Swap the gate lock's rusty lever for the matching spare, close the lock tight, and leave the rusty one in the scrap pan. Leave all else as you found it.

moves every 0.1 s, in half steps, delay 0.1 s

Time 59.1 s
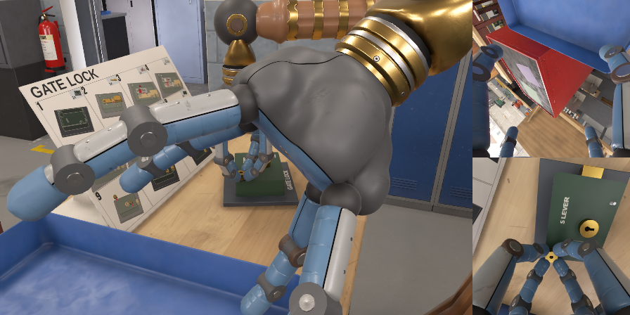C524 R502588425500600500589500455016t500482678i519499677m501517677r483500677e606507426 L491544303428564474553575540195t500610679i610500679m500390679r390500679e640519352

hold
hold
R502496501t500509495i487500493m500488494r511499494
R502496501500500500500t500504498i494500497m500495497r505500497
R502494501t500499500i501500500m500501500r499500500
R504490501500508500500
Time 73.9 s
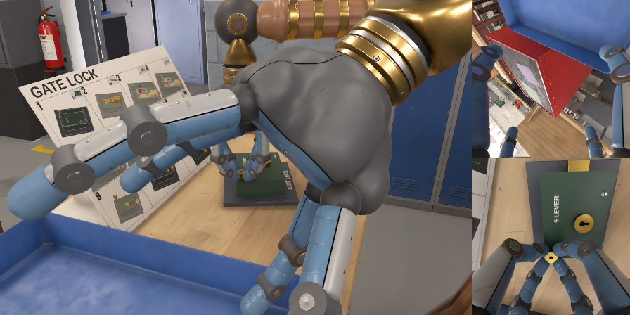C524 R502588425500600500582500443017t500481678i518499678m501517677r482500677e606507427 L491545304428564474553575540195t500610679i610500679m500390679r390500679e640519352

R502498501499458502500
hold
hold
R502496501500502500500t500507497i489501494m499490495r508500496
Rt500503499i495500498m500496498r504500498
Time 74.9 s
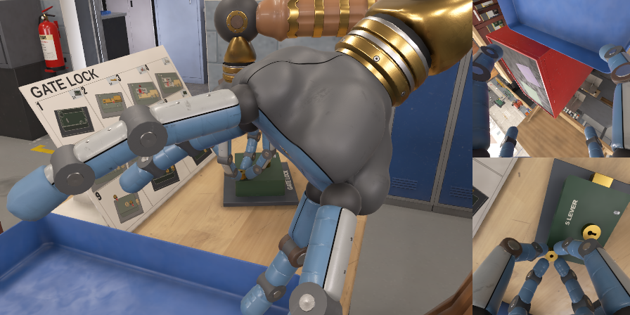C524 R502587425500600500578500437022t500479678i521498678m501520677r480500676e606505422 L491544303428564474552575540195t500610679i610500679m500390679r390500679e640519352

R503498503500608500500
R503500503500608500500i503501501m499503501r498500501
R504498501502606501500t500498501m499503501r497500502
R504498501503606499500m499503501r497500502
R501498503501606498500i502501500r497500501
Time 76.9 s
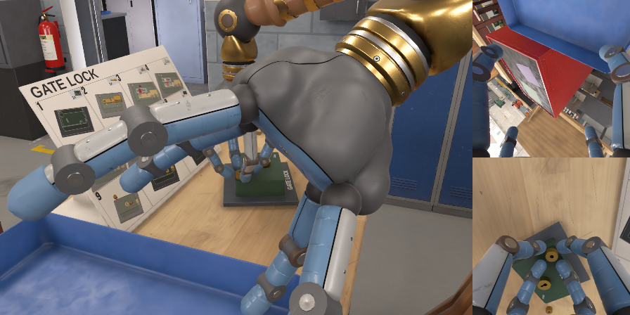C524 R502587425500600500489500599032t500474679i526500679m500525679r475500679e592475392 L491545304428564474553575540195t500610679i610500679m500390679r390500679e640519352

R501498503500592500500e497500501
R504500501500592500500e499502502
R504502501499594502500e501504504
R502504501499594502500i499500500m500499500r501500500e500506506
R501504503500592500500t500503498i494500497m500494497r506500497e498506506
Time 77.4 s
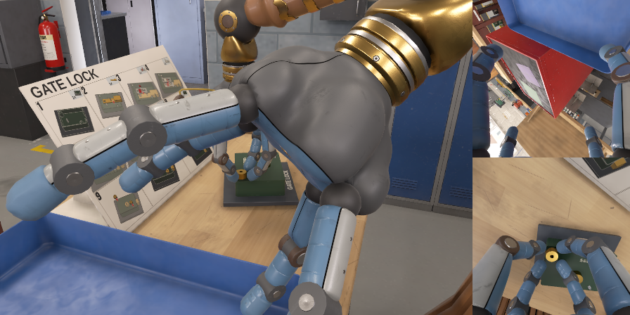C524 R502587425500600500571500570032t500474679i526500679m500525679r475500679e592476393 L491544303428564474552575540195t500610679i610500679m500390679r390500679e640519352

R501504503500590500500t500502500i497500500m500498500r502500500e498506506
R502502501500562500500t500503501i497500501m500497501r504500501
Rt500502501i498500501e499502504
Rt500504500i496500500m500496500r504500500
R504500501500500500500t500502499i497500499m500497499r504500498
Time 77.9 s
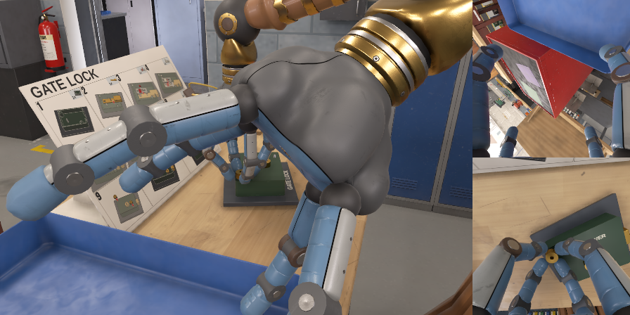C524 R502588425500600500595500532023t500479679i521500679m500521679r480500679e592477393 L491544304428564474553575540195t500610679i610500679m500390679r390500679e640519352

Rt500504498i493500497m500493497r507500496
Rt500507496i488500493m500489493r512500493
Rt500505497i490500495m500491495r509500495
R502498501500496500500m500493496r508500496
R502498501500464500500t500504498
R501498503499424502500
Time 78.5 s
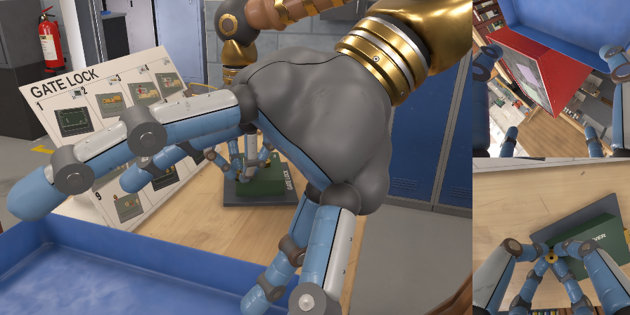C524 R502588425500600500593499536018t500481677i519500678m499518677r482500677e593478394 L491544304428564474553575540195t500610679i610500679m500390679r390500679e640519352

R501498503497402501500m501492496
R501498503498394499500t500505497i489499494m502490495r510501494
R502498501500392500500t500507497i487498493m502488494r513502493
R502498501500392500500e522546541
R502498501498394499500t500506497m503488494
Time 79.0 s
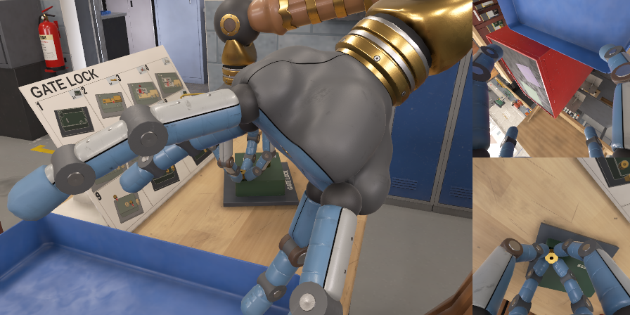C524 R502588425500600501524499597017t500482677i519501678m499519678r482500677e600490403 L491544304428564474553575540195t500610679i610500679m500390679r390500679e640519352

R502498501497394501500m503488493
R502498501497394501500
R502498501498394499500e511540550
R500498500498394499500
R500498500498392499500
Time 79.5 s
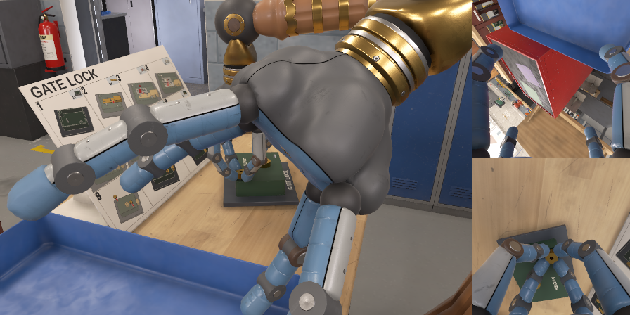C524 R502588425500600501429500571017t500482677i519501678m499518677r482500677e604501415 L491545304428564474553575540195t500610679i610500679m500390679r390500679e640519352

R502498501498394499500
R502498501498400499500e503524547
R502498501497406501500
R502498501497406501500e499510523
R502498501498406499500e496502505
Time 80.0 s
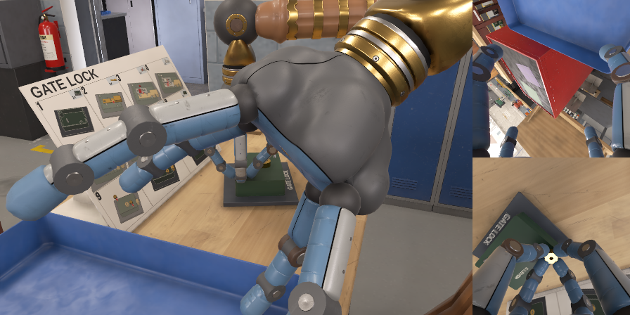C524 R502588425500600500402500481017t500482677i518500678m499518677r482499678e606507426 L491544304428564474553575540195t500610679i610500679m500390679r390500679e640519352

R503498499500408500500e496500499
R503498499500408500500i488498494m504489495r513503493e497498497
R502498501500406500500e497496497
R504498501500406500500e496498499
R504498501500408500500e498498499
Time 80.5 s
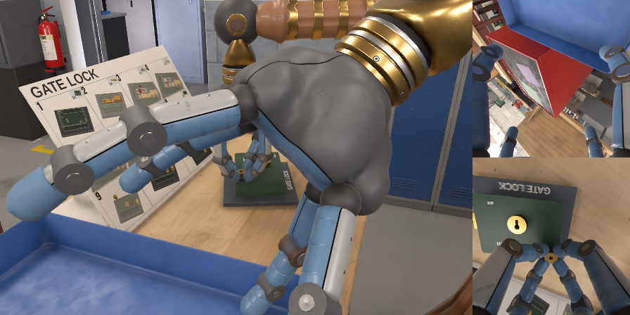C524 R502588425500600501454501411017t500481677i519500678m500518677r482499678e606507427 L491544303428564474553575540195t500610679i610500679m500390679r390500679e640519352

R504498501498408499500e497498497
R504498501498408499500e497498497
R504498501500408500500e497498497
R504498501500406500500e497498497
R504498501500406500500m501490494e497498497
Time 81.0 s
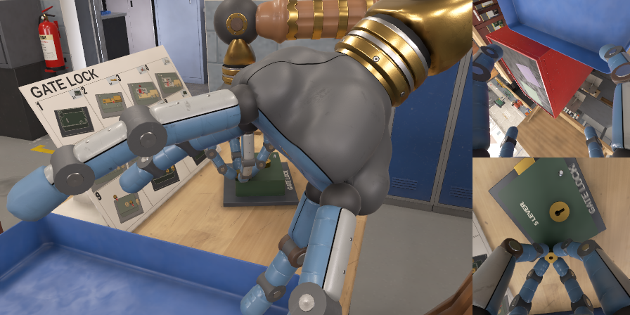C524 R502588425500600500541500409017t500481677i519499678m501517677r483500677e606507427 L491544304428564474553575540195t500610679i610500679m500390679r390500679e640519352

R503498503499408502500e499498497
R501498503499408502500e499496497
R501498503500422500500e495496496
R501498503500458500500
hold
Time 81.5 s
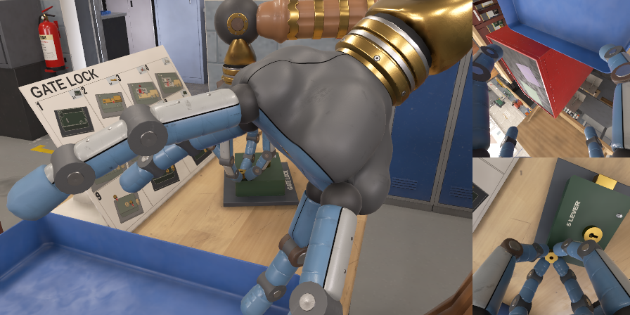C524 R502588425500600500594500466017t500481677i519499678m500518677r483500677e606507426 L491544304428564474553575540195t500610679i610500679m500390679r390500679e640519352

Rt500506497i489499494m501492496r510502495
Rt500504498i491498495m501494497r507502496
Rt500502499i495499497m501496498r505501498
Rt500501500i499500500m500499500r501500500
R504496501t500499500i501500500m500500499r499500500
R504494501t500499500i501500500m500501500
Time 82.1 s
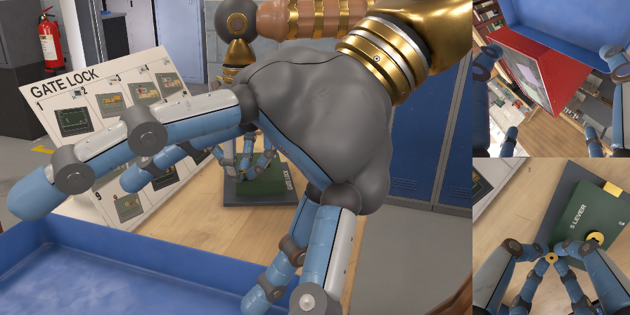C524 R502588425500600500594500467020t500480678i521500679m500519678r482500678e606507426 L491544304428564474553575540195t500610679i610500679m500390679r390500679e640519352

R501492503500516500500t500498499i501500499m500502499r498500499
R501492503500558500500t500498500i502500500m500503500r498500500
R502494501500594500500t500498500i502500500r497500500
R502496501500606500500i503500500m500502500r497500500
R502498501502606501500t500498500m500503500r496500500
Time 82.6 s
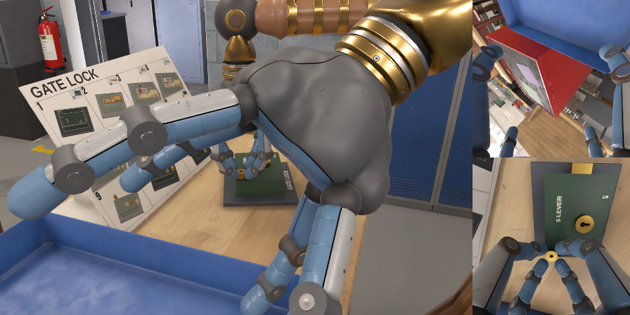C524 R502587425500600499558500419025t500477678i523500678m500522678r478500678e605503418 L491544303428564474553575540195t500610679i610500679m500390679r390500679e640519352

R504498501502606501500t500498501i502500500m500503501r497500501
R502498501500608500500t500498501r497500501
R502498501501608498500t500498501i501500501
R502498501501606498500
R502498501502606501500
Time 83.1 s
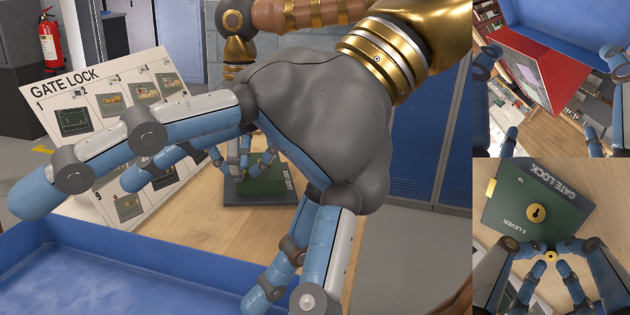C524 R502587425500600499460499408031t500475679i525500679m500525678r474500679e601492405 L491544304428564474553575540195t500610679i610500679m500390679r390500679e640519352

R501498503502606501500
R504498501500606500500m500501500
R504498501501606498500
R501496503501604498500
R501496503502602501500
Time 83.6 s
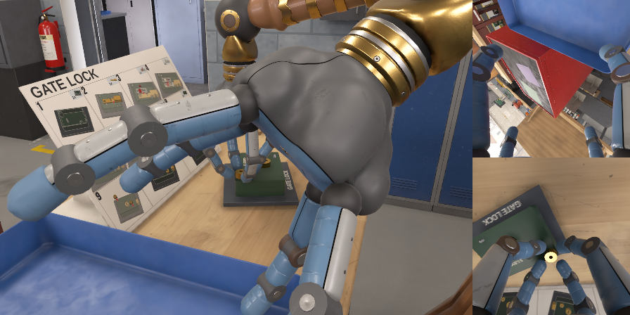C524 R502587425500600499401500486032t500474679i525500679m500526678r474500679e595480395 L491544303428564474553575540195t500610679i610500679m500390679r390500679e640519352

R502498501502600501500
R502498501500596500500e480476489
R501498503500594500500e490492499
R503498503500594500500e497500501
R504498501500594500500e499502502
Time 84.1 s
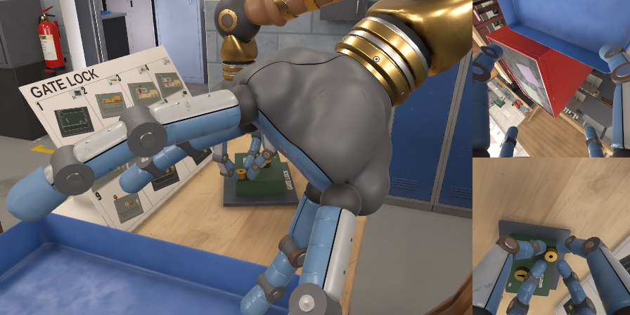C524 R502587425500600500430500571032t500474679i525500679m500526678r474500679e592475392 L491544304428564474553575540195t500610679i610500679m500390679r390500679e640519352

R504498501500592500500e499502504
R502500501500592500500e497502503
R502500501500594500500e497502503
R501498503500594500500e497502503
R501498503500594500500e497500501
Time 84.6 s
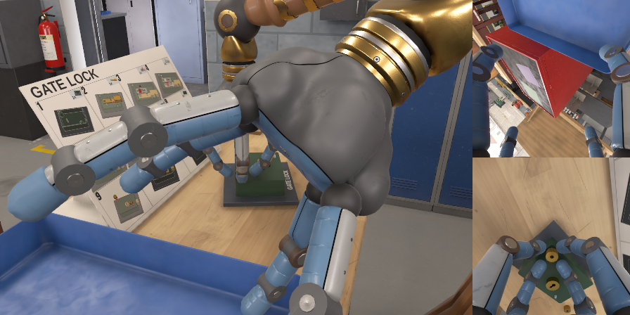C524 R502587425500600500512500599032t500474679i525500679m500526678r474500679e592475392 L491544303428564474553575540195t500610679i610500679m500390679r390500679e640519352

R503502503500592500500e499504504
R504502501500592500500e501506504
R502504501499594502500t500501500i499500500m500499500r501500500e501506504
R502504501499594502500e501504504
R501504503500584500500t500503500i496500499m500498500r503500500e498504506
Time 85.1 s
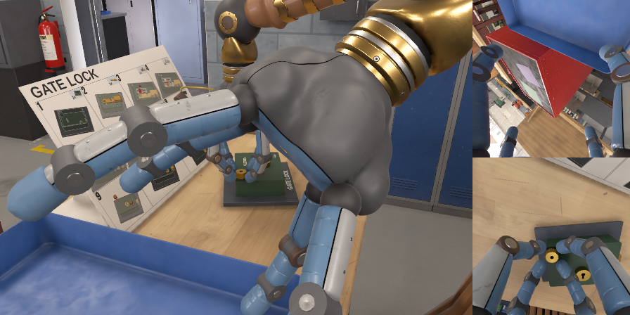C524 R502588425500600500586500552031t500475679i525500679m500525678r475500679e592476393 L491544304428564474553575540195t500610679i610500679m500390679r390500679e640519352

R501500503500548500500t500505500i494500499m500496500r505500500
R504500501500514500500t500505500i495500500
R502498501500502500500t500504500m500496500r505500500
Rt500501500i499500500m500499500r501500500
Rt500503498i495501497m500496498r505500497
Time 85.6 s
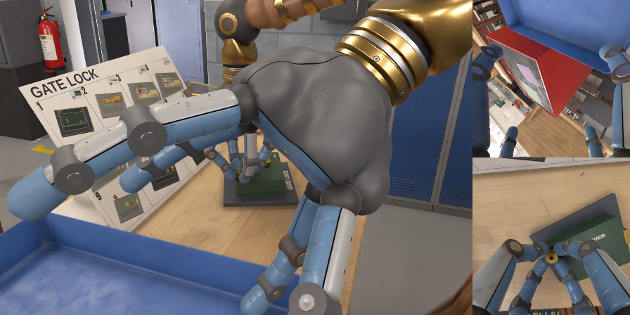C524 R502588425500600500595500531021t500481679i520500679m500521679r480500679e592476393 L491544304428564474553575540195t500610679i610500679m500390679r390500679e640519352

R504500501t500504497i493500496m500494496r507500496
Rt500503498i495500497m500496497r504500497
R504498501500490500500t500503498i494500497m500496498r505500497
R502498501500452500500t500504498i492500496m500495498r506500497
R502498501500414500500t500505497m500494497r507500496e521538526
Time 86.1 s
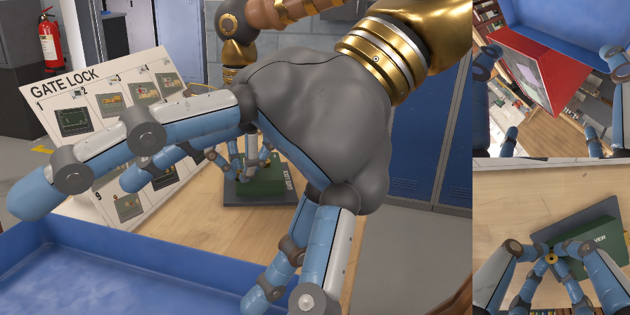C524 R502588425500600500589500546018t500482678i519500678m500519677r482500677e593478394 L491545304428564474553575540195t500610679i610500679m500390679r390500679e640519352

R504498501500398500500t500506497i490500495m500492496r508500496
R504498501498394499500t500507496i488499493m500490494r510500494
R502498501498394499500i487499493m500490494r511501494
R502498501497394501500e520546541
R502496501497392501500m501490495
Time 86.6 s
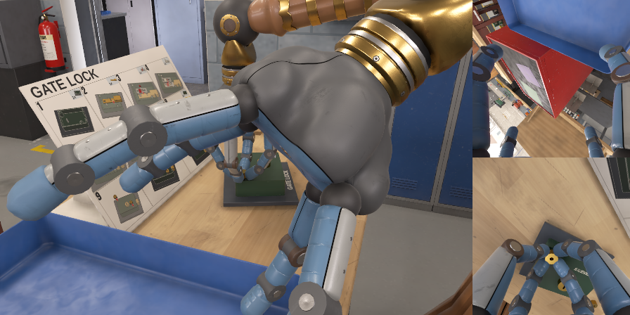C524 R502588425500600501508499600017t500483677i518500677m500519677r482500677e600490403 L491545304428564474553575540195t500610679i610500679m500390679r390500679e640519352

R501496503498392499500
R501498503498394499500
R501498503498394499500e511538550
R502496501497394501500
R502496501497394501500
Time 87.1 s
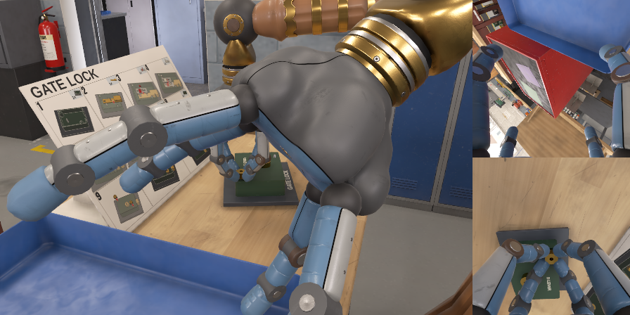C524 R502588425500600501419500558017t500483677i518500677m500519677r482500677e605501416 L491545304428564474553575540195t500610679i610500679m500390679r390500679e640519352

R502498501498394499500
R501498503500398500500e499522548
R502496501500402500500
R502498501498406499500e498508518
R501500503498408499500e496502501
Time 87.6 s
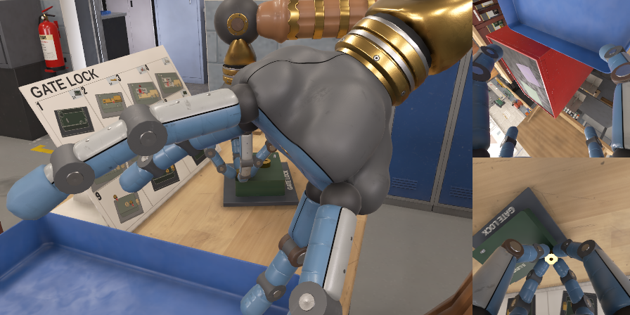C524 R502588425500600501406501466017t500482677i518500677m500518677r482500677e606507426 L491544304428564474553575540195t500610679i610500679m500390679r390500679e640519352

R502498501498406499500e497498497
R502498501500406500500e498498499
R502498501499408502500e498498499
R502498501500408500500e497498497
R502498501500406500500e495498496
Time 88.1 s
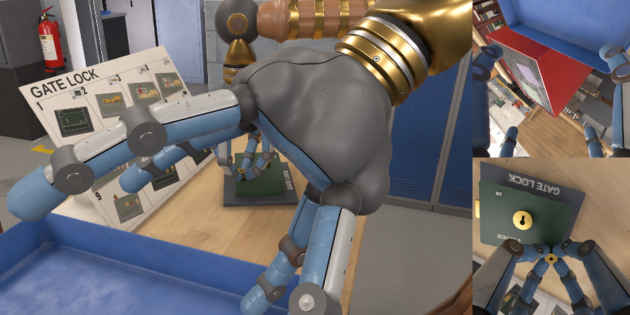C524 R502588425500600500468500405017t500482677i518499677m500518677r482500677e606507427 L491544304428564474553575540195t500610679i610500679m500390679r390500679e640519352

R502498501500406500500e496498499
R502498501500406500500e496498499
R502498501500406500500e497498497
R502498501500408500500e497498497
R504498501500408500500e498498499
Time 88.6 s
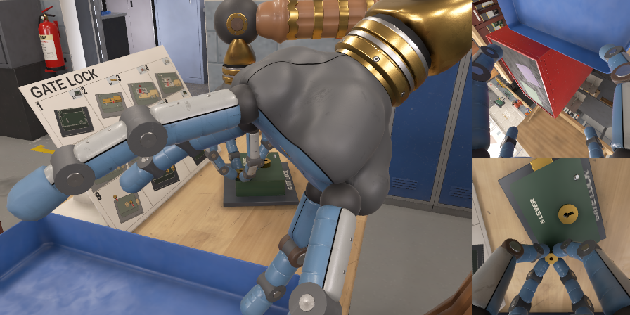C524 R502588425500600500555500416017t500482677i518499678m500518677r482500677e606507426 L491544304428564474553575540195t500610679i610500679m500390679r390500679e640519352

R504498501498406499500e498498499
R502498501498408499500e497498497
R502498501499436502500
R502498501499474502500e499498497
hold
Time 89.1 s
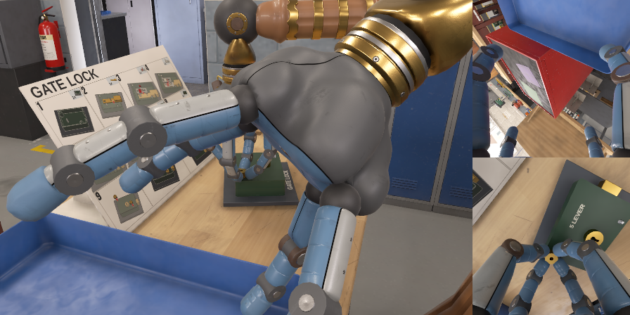C524 R502588425500600500594500467017t500482677i518499678m501518677r482500677e606507427 L491544304428564474553575540195t500610679i610500679m500390679r390500679e640519352

Rt500506497i489500494m501493496r509500495
Rt500507497i487500493m500491496r510500495
R504492501
R504482501
R504480493500514500500i488500494
R505484480500532500500t500504498i492499496m501495497r506500497
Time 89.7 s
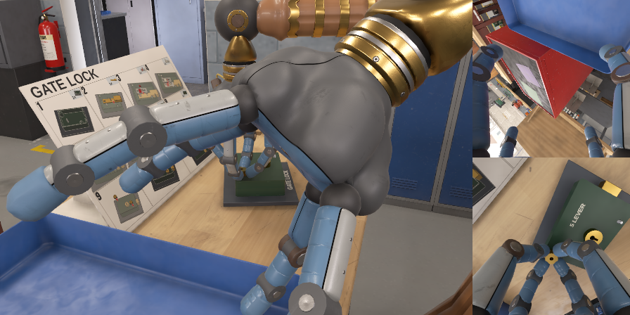C524 R502586425500600500594500466017t500482678i518499678m500518677r482500677e606507425 L491545303428564474553575540195t500610679i610500679m500390679r390500679e640519352

R506496456500548500500i491499495m501494496r508500496
R510512432500560500500t500506497i489500494m500492496r509500496
R511522417501568498500t500507496i487500493m500490495r511500494
R512526413502572501500
R510530425502570501500
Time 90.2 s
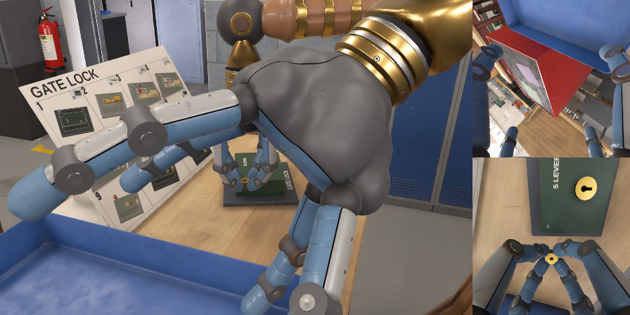C524 R504588408500600500563499422017t500482678i518499678m500518677r482500677e607499412 L491544303428564474553575540195t500610679i610500679m500390679r390500679e640519352

R510538446500564500500
R508536471500546500500
R505530491499526502500
R503522499499510502500
R501518503
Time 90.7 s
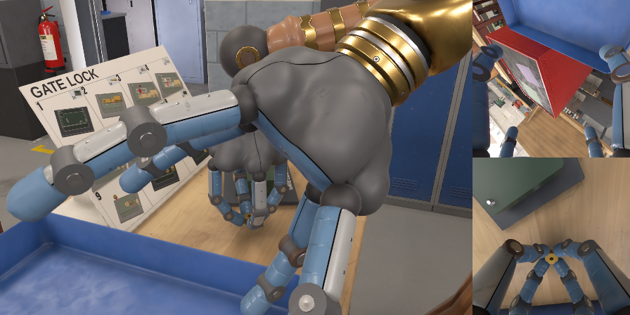C524 R505598397500600500524500403017t500483677i518499678m501519677r482500677e604495408 L491544304428564474553575540195t500610679i610500679m500390679r390500679e640519352

R502512501t500504497i490500494m500494496r507499496
Rt500504498i491500495m500495497r506499497
Rt500504498
Ri492500496m501495498
R503498503t500504498i493500496m501496498r506500497
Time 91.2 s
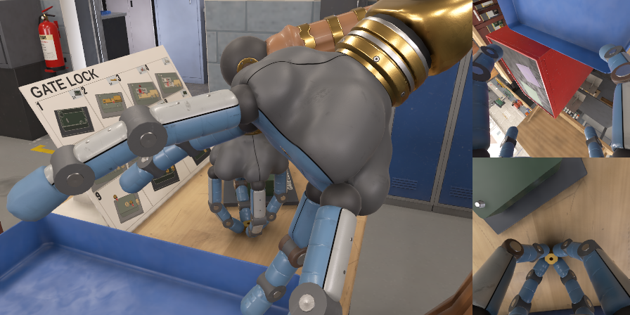C524 R505600397500600500524500403018t500482678i518499677m500519677r482500677e603496408 L491545303428564474553575540195t500610679i610500679m500390679r390500679e640519352

Rt500502499i497500498m500498499r503500498
R501496503t500499500i500500499m500500499r499500500
Ri501500500m500501500
Rt500498500i501500500m500502500r498500500
Rt500498500i502500500m500502500r498500500
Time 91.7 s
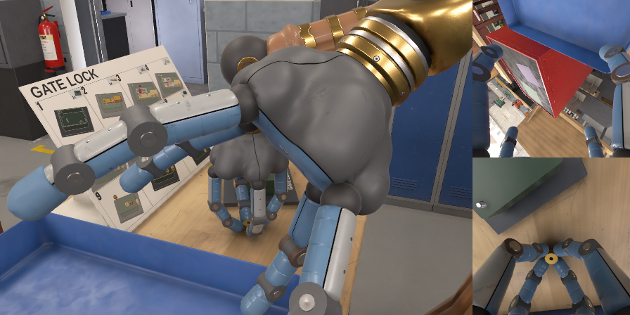C524 R505600397500600500524500403020t500480678i520500678m500520677r480500678e603496408 L491544304428564474553575540195t500610679i610500679m500390679r390500679e640519352

Rt500497500i503500500m500503500r497500500
Rt500496500i504500500r497500500
R504498501i504500501m500503502r496500501
R504488501t500497501
R503476503500502500500t500497501i503500501m500503501r497500501
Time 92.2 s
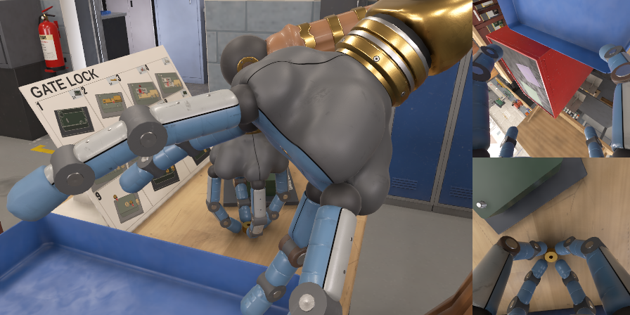C524 R505600397500600500524500403029t500476678i524500678m500524678r476500678e604496408 L491544304428564474553575540195t500610679i610500679m500390679r390500679e640519352

R503462505500512500500t500497501i503500501m500503501r497500501
R504452512500524500500m500503500
R509452537500538500500
R516460566500550500500
R520468585501554498500
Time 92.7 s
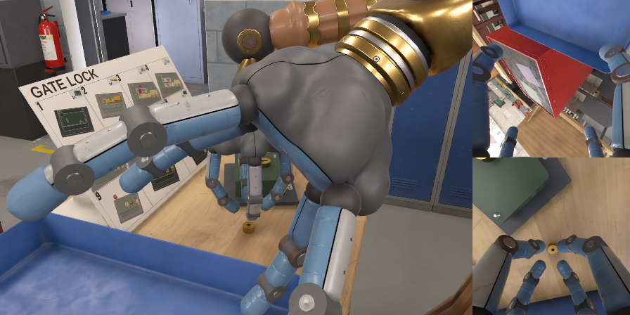C524 R506589403499600500501500400036t500473679i527500679m500528679r473500679e609495404 L491545303428564474553575540195t500610679i610500679m500390679r390500679e640519352

R523474594501554498500
R522478596501554498500
R522480596501552498500
R521480589501548498500
R519482580501544498500
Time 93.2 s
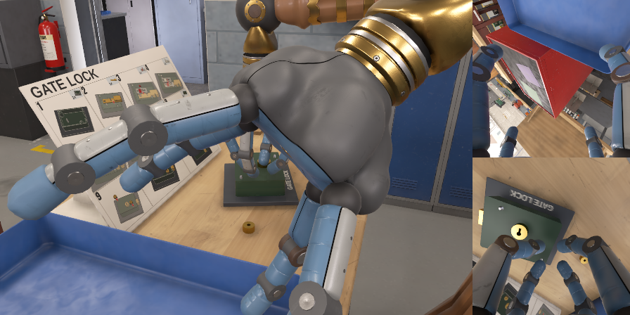C524 R512582428500600500452499412036t500472679i527500679m500528679r473500679e612494403 L491544304428564474553575540195t500610679i610500679m500390679r390500679e640519352

R514494560503536499500
R509508537503528499500
R505510516500516500500
R504504506500506500500
hold
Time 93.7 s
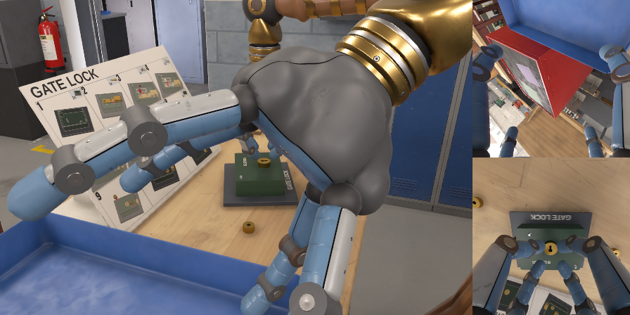C524 R514582439500600500431500428036t500472679i527500679m500528679r473500679e610494403 L491544304428564474553575540195t500610679i610500679m500390679r390500679e640519352

R502500501
hold
R501504503
R501512504
R501516504
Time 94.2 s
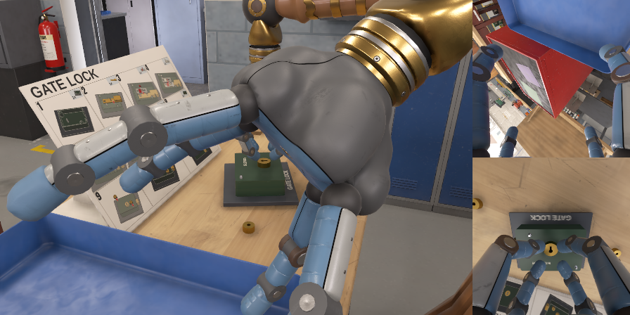C524 R514583439500600500431500428036t500472679i527500679m500528679r473500679e610494404 L491544304428564474553575540195t500610679i610500679m500390679r390500679e640519352

R503516503
R503514503
R501514503
R501508503
hold
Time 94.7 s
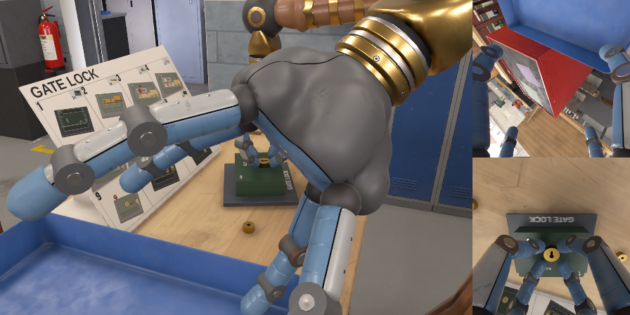C524 R514588440500600500431500428036t500472679i527500679m500528679r473500679e609495405 L491544304428564474553575540195t500610679i610500679m500390679r390500679e640519352

Rt500502500i499500500r501500500
Rt500507500i493500500m500494500r507500500
Rt500512500i488500500m500489500r512500500
Rt500513500i487500500m500488500r513500500
R502500501t500503498i496500498m500490499r503500498
